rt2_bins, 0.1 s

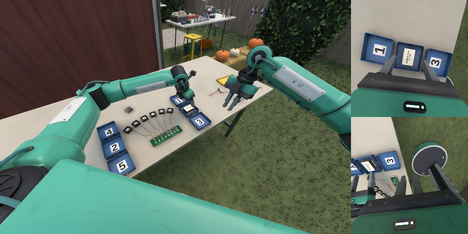R 560 -112 199, -22 19 -96, -67 -75 0, 19. L 672 81 92, 29 -24 -93, -64 -77 0, 73. Camera 132 20 567, 63 17 -76, 25 -97 0

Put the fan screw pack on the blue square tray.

0 128 128 128 128 128 128 212 126 130 140 129 128 128 70
